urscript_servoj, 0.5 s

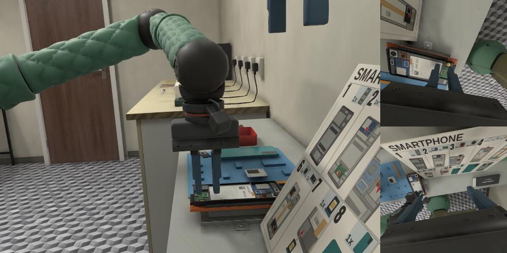R joints 126 48 -105 94 -66 100 -135, 772 -299 1176, 0 0 -100, 0 -100 0, 110. L joints 109 17 -104 104 105 -78 -8, 681 -119 915, 0 0 -100, -100 2 0, 20. Torso joints 515. Camera 643 -676 1147, 3 98 -22, 100 -4 -6
servoj([2.2053, 0.8314, -1.8412, 1.6405, -1.1459, 1.7468, -2.3522]) # right
rq_move(0) # right
servoj([1.8939, 0.2961, -1.8159, 1.8075, 1.8348, -1.3617, -0.1407]) # left
rq_move(209) # left
set_torso([0.515])

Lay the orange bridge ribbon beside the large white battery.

servoj([2.2036, 0.8333, -1.8420, 1.6435, -1.1474, 1.7442, -2.3518]) # right
servoj([1.9180, 0.3343, -1.8670, 1.7258, 1.8724, -1.3533, 0.1957]) # left
set_torso([0.518])
